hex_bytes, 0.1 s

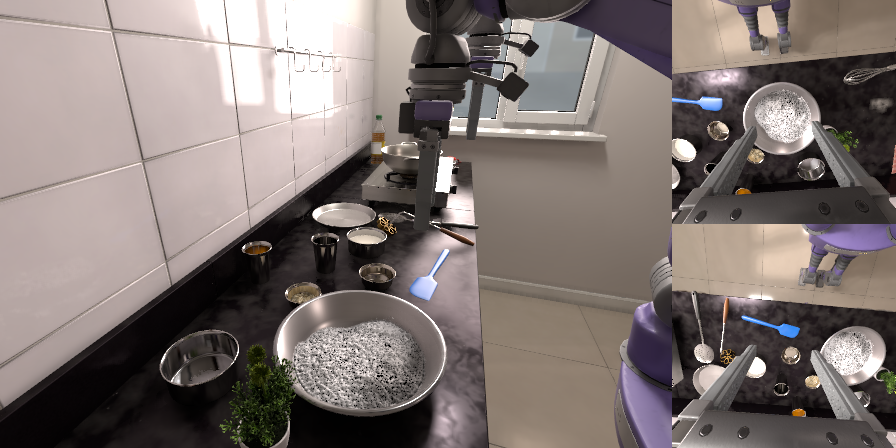R 281 112 742, 0 100 0, -32 0 -95, 80. L 119 167 437, 0 100 0, -32 0 -95, 80. Camera 499, 0 40 92, 100 1 0

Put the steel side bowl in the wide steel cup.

8008018008008018000008018007FF8008007FF000
